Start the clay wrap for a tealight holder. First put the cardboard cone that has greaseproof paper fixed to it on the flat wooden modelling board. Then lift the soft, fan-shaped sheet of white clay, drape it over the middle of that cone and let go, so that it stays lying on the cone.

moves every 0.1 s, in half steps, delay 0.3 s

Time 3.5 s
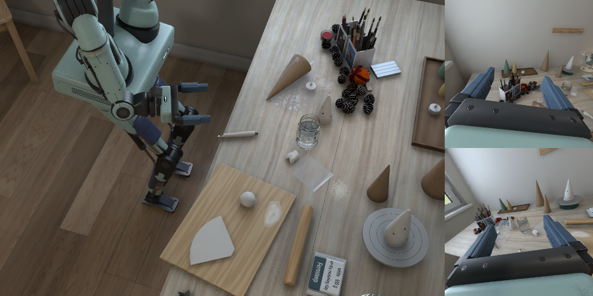C554 R481792508599507508507513401094e402720526 L532760642587508451450516415094e417717665

hold
R501500503
R504500506498496499500
R509500518497488501500
R515502532494480499500
R522504549491470500500
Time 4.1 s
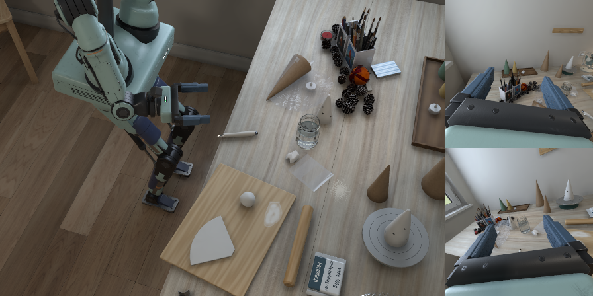C554 R481792508599507508507513401094e402720526 L532760642587508451450516415094e417717665

R526506564489462499500
R526508578485452499500
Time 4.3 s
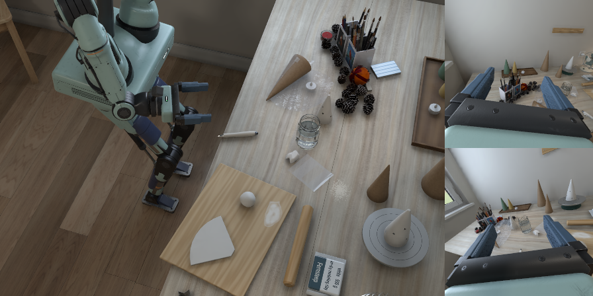C554 R482792510599507513512511401094e402721526 L532760642587508451450516415094e417717665

R525512593481444497500
R520516606478434495500
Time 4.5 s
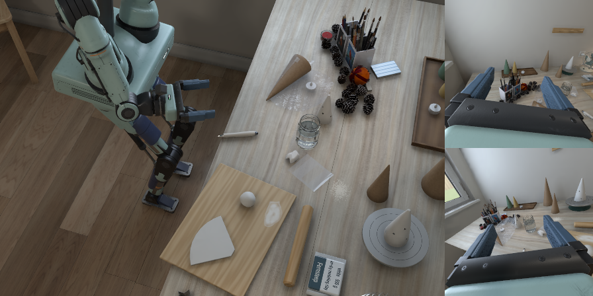C554 R484793513598507520519509402094e403721525 L532760642587508451450516415094e417717665

R513520616474428494500
R503524623472420493500
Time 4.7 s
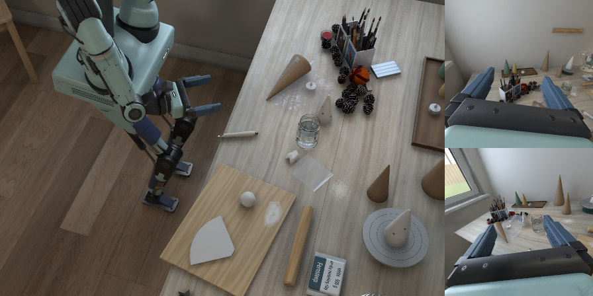C554 R486793520594508532532505405094e404722524 L532760642587508451450516415094e417717665

R491530625469414491500e551522479
R481538622463408488500
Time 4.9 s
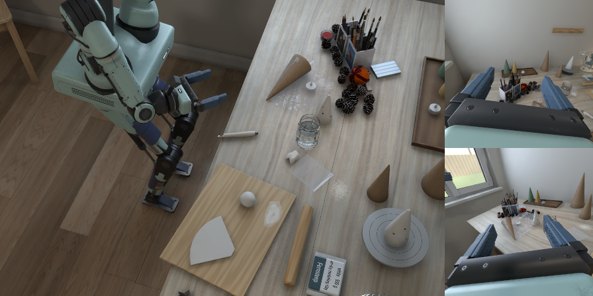C554 R488795529587509549549499413094e406723522 L532760642587508451450516415094e417717665

R471546615461404485500
R463556605458400481500
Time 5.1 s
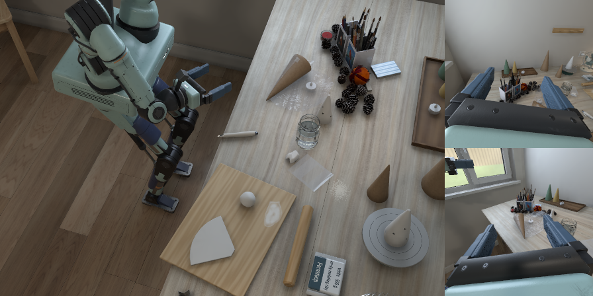C554 R488796539574512566567491426094e409725519 L532760642587508451450516415094e417717665

R457564590455398478500
R456570574453394474500e581528507
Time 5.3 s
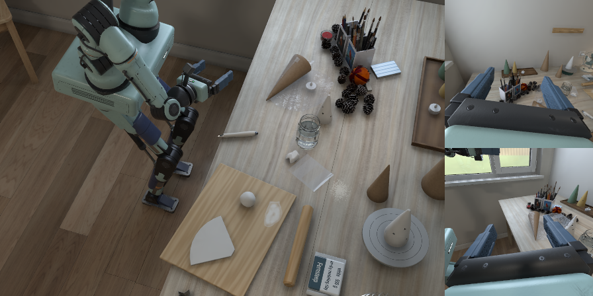C554 R487799549555518582583482448094e414727517 L532760642587508451450516415094e417717665

R462576557450394470500e584528520
R472580537449394468500
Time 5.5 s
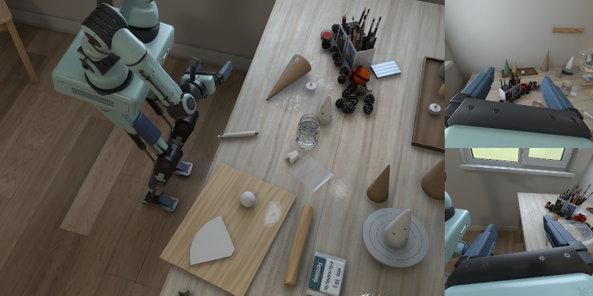C554 R484804558532525591593472475094e419729516 L532760642587508451450516415094e417717665

R487582521448394465500
R506580505447396462500
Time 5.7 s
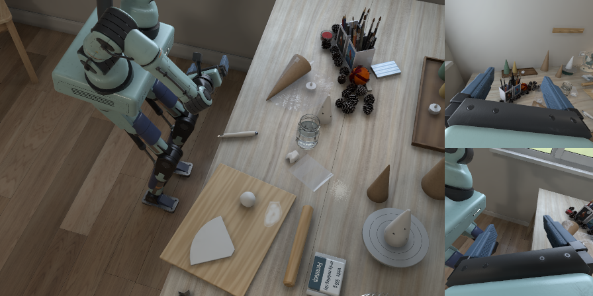C554 R480810564506536593593464508094e425732516 L532760641587508451450516415094e417717665

R528576498446398460500
R550570494448400456500
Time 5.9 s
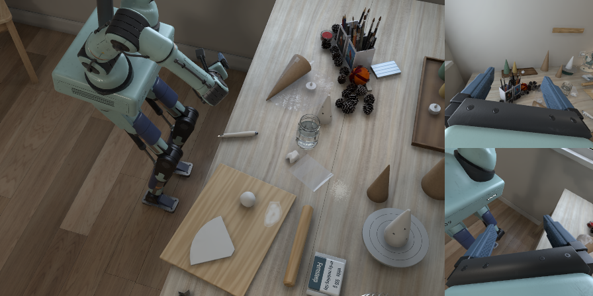C554 R478816567483549585582459540094e433734518 L532760642587508451450516415094e417717665

R571560493449404454500
R589546496450408452500
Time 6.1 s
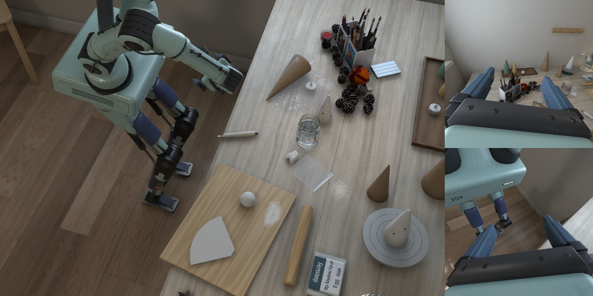C554 R478823567466564570562459567094e439736521 L532760641587508451450516415094e417717665

R606534504452412453500e557520578
R616520514455418452500e552520580
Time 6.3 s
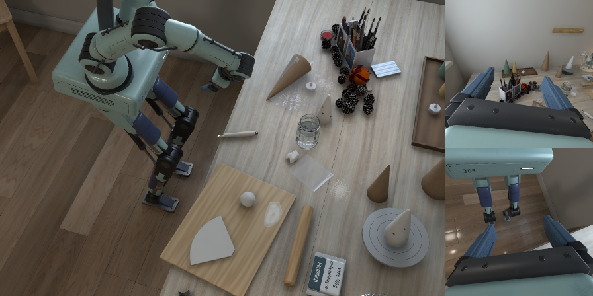C554 R484830567458580543528467590094e449740529 L532760642587508451450516415094e417717665

R622508525456422453500e543518580
R622494534461430453500e536516581
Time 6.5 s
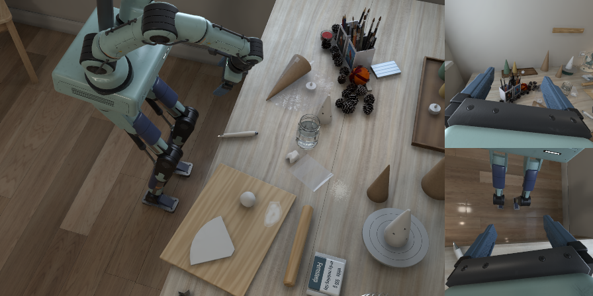C554 R489832566459587526507474596094e452740532 L532760642587508451450516415094e417717665

R618484546464436455500e527514579
R611476551467442459500e523512574
